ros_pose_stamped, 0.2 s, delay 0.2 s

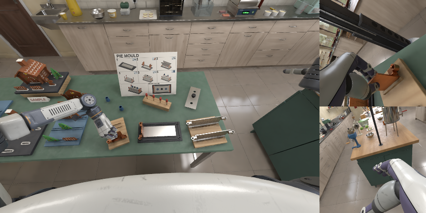R 430 -533 439, 76 -26 -60, -34 -94 -3, 96, tips 15 -12 123, 21 106 124, 4 106 125, -13 107 122, -28 104 102. L 394 237 80, 3 -39 -92, 95 30 -10, 0, tips 15 -38 124, 24 -52 126, 6 -53 124, -10 -40 63, -21 -39 57. Base. Head -3 55. Camera 122 -4 724, 57 -3 -82, -5 -100 0
right_pose: {position: {x: 0.4296, y: -0.5330, z: 0.4385}, orientation: {x: 0.879, y: -0.162, z: 0.445, w: 0.064}}
right_gripper: {position: 0.0960}
right_thumb: {thumb_x: 0.0149, thumb_y: -0.0120, thumb_z: 0.1231}
right_index: {index_x: 0.0211, index_y: 0.1056, index_z: 0.1242}
right_middle: {middle_x: 0.0039, middle_y: 0.1063, middle_z: 0.1253}
right_ring: {ring_x: -0.0126, ring_y: 0.1067, ring_z: 0.1216}
right_little: {little_x: -0.0281, little_y: 0.1044, little_z: 0.1022}
left_pose: {position: {x: 0.3939, y: 0.2367, z: 0.0804}, orientation: {x: 0.573, y: 0.795, z: -0.154, w: 0.129}}
left_gripper: {position: 0.0000}
left_thumb: {thumb_x: 0.0151, thumb_y: -0.0383, thumb_z: 0.1239}
left_index: {index_x: 0.0240, index_y: -0.0517, index_z: 0.1256}
left_middle: {middle_x: 0.0058, middle_y: -0.0527, middle_z: 0.1242}
left_ring: {ring_x: -0.0096, ring_y: -0.0403, ring_z: 0.0633}
left_little: {little_x: -0.0212, little_y: -0.0392, little_z: 0.0574}
base: {forward: 0.0000, left: 0.0000, turn_left: 0.000}
head: {pan: -0.051, tilt: 0.961}

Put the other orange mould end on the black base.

right_pose: {position: {x: 0.4295, y: -0.5331, z: 0.4386}, orientation: {x: 0.879, y: -0.162, z: 0.445, w: 0.064}}
left_pose: {position: {x: 0.3946, y: 0.2356, z: 0.0997}, orientation: {x: 0.573, y: 0.794, z: -0.154, w: 0.129}}
left_gripper: {position: 0.0006}
left_thumb: {thumb_x: 0.0171, thumb_y: -0.0572, thumb_z: 0.1166}
left_index: {index_x: 0.0207, index_y: -0.0397, index_z: 0.1208}
left_middle: {middle_x: 0.0053, middle_y: -0.0448, middle_z: 0.1204}
left_ring: {ring_x: -0.0095, ring_y: -0.0402, ring_z: 0.0585}
left_little: {little_x: -0.0207, little_y: -0.0392, little_z: 0.0537}
base: {forward: 0.0000, left: 0.0001, turn_left: 0.000}
head: {pan: -0.052, tilt: 0.961}
